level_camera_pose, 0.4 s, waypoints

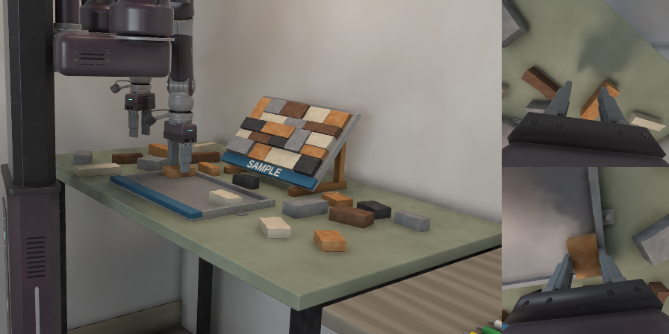R -179 378 1672, 0 100 0, -63 0 78, 48. L -335 334 1935, 0 100 0, 47 0 88, 50. Base. Camera 413, 1 22 98, 100 -5 0
R455595668500600500437500578048 L416583734500600500547500588050 B500500500

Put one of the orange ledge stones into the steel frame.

R455595668500600500437500578062
